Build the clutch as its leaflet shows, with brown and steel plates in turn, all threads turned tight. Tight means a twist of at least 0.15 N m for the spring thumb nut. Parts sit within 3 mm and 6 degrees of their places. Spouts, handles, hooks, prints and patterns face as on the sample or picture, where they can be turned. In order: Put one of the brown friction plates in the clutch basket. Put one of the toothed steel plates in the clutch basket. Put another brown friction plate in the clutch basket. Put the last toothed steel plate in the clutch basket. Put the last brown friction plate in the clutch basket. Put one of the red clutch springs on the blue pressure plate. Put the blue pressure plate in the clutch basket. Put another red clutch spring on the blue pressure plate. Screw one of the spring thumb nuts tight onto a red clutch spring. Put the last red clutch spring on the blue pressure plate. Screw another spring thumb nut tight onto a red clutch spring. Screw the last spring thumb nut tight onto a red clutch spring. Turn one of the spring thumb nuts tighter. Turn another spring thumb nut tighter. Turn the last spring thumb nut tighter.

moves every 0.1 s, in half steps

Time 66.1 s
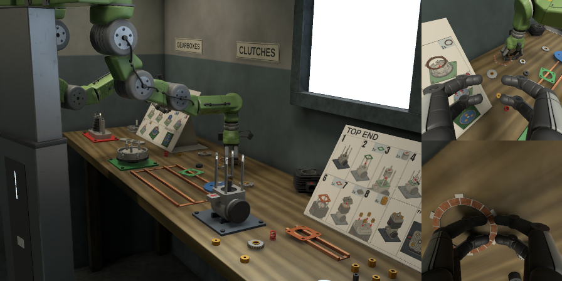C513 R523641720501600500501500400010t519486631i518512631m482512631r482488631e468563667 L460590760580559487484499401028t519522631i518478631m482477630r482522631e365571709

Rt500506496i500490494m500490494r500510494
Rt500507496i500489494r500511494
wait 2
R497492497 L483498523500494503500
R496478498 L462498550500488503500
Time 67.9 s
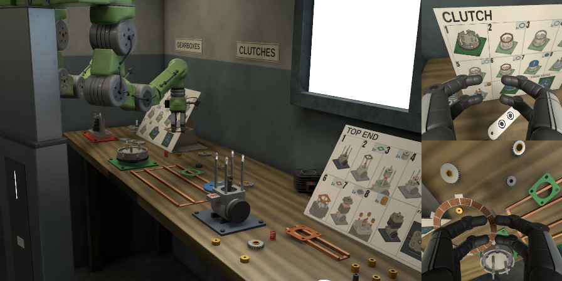C513 R466607722502600501503501400010t519486631i518511631m482512630r482488631e438563653 L413590829572562530538500408028t519522631i518478631m482477630r482522631e358564734

R377492474 L427500604504472496500
R377500465 L430498601504474496500
R379510458499502501500 L437496589504476496500
R385518453 L448498574503480494500
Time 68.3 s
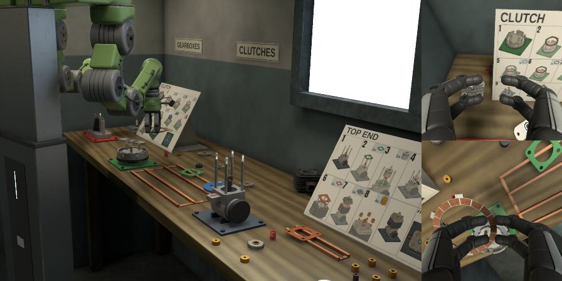C513 R441608715502600501503501400010t519486631i518511631m482512630r482488631e429565642 L399590850568559543553500415028t519522631i518478631m482477630r482522631e354560745

R398524452500502503500 L463498555504484496500
R413524454500502503500 L475498538503488497500
R435520464 L488498519
R455516474499502501500
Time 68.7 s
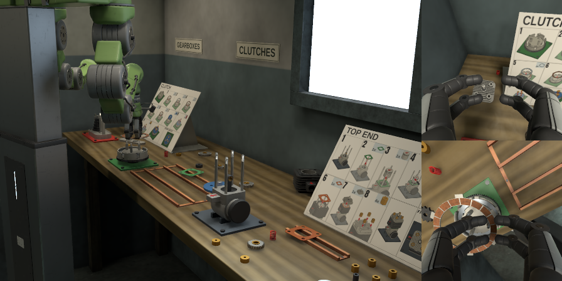C513 R425612707501600501502501400010t519486631i518511631m482512630r482488631e426569632 L394590857567557547558500419028t519522631i518478631m482477630r482522631e352558750

R477510486
R492502494
R499498499500500503500
hold
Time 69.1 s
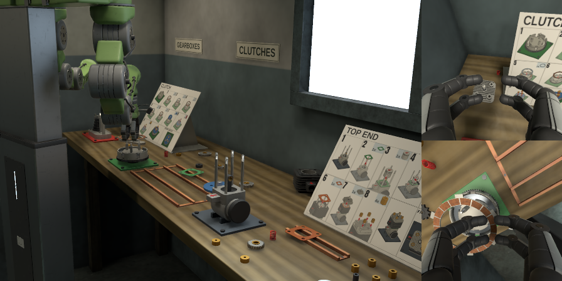C513 R423613706500600500501500400010t519486631i518511631m482512630r482488631e426570631 L394590857567557548558500419028t519522631i518478631m482477630r482522631e352558750

R500500497
hold
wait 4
L502496496
hold
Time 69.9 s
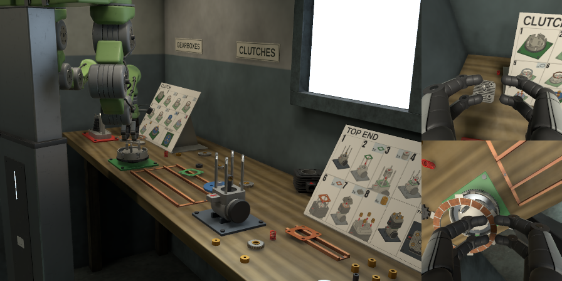C513 R423613706500600500501500400010t519486631i518511631m482512630r482488631e426570631 L394590857567557548558500419028t519522631i518478631m482477630r482522631e352558750

hold
hold
R497522494500502500500
R498546491e501516489
R499550493500502500500
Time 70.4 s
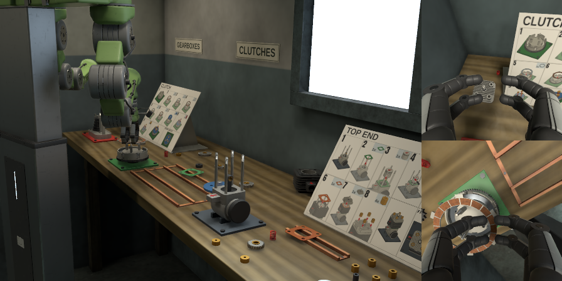C513 R423618706500600500500500400010t519486631i518511631m482512630r482488631e426572630 L394590857567557548558500419028t519522631i518478631m482477630r482522631e353558750

R500538494
R499530496
R500524497
R500512497
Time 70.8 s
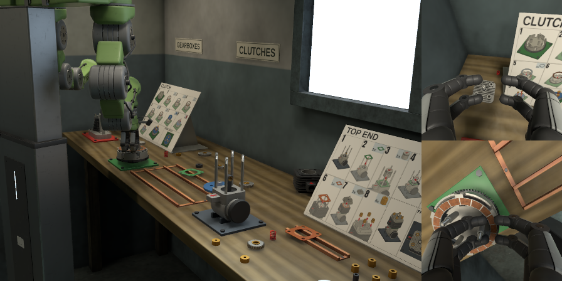C513 R423625705500600500499500400010t519486631i518511631m482512630r482488631e426575629 L394590857567557548558500419028t519522631i518478631m482477630r482522631e352558750

hold
R500500497
hold
Rt500505497i500492496m500492496r500509495
Rt500502499i500497499m500497499r500503499
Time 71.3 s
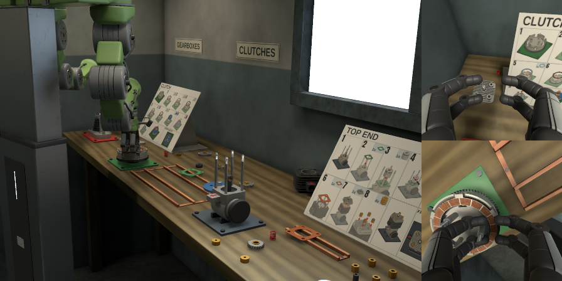C513 R423626705500600500499500400010t519486631i518511631m482512630r482488631e426575629 L394590857567557548558500419028t519522631i518478631m482477630r482522631e352558750

Rt500499500i500501500m500501500r500499500
Rt500498500
Rt500497500i500503500m500503500r500497500
Rt500496500i500506500m500505500r500495500
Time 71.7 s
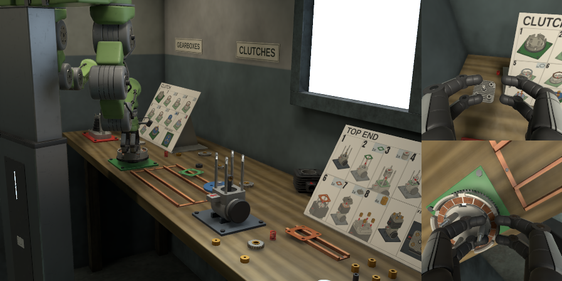C513 R423626705500600500499500400014t519484631i518513631m482514631r482486631e426575629 L394590857567557548558500419028t519522631i518478631m482477630r482522631e352558750

Rt500493500i500510500m500509500r500491500
Rt500495500
Ri500505500
Rt500498500
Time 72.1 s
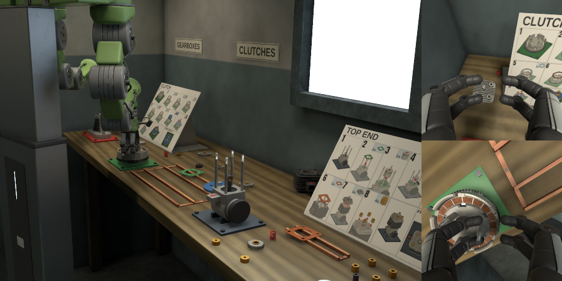C513 R423626705500600500499500400028t519478631i518522631m482522631r482478631e426575629 L394590857567557548558500419028t519522631i518478631m482477630r482522631e353558750

hold
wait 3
R500482500t500498500 L513488475500498500500
R500462500 L525476448500496500500e512530451
R503438497501500499500t500499500 L538462417500494500500
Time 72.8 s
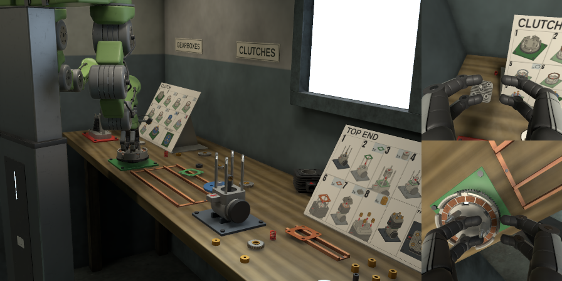C513 R423622706500600500499500400029t519477631i518522631m482522631r482478631e426573629 L397588853566557549559500420028t519522631i518478631m482477630r482522631e354560745

R510426499503498494500t500501500 L545452400499492501500
R536428513508490482500 L549448394499492501500
R564440529512482468500 L549452396499492501500
R584452540515478457500 L543460410499494501500
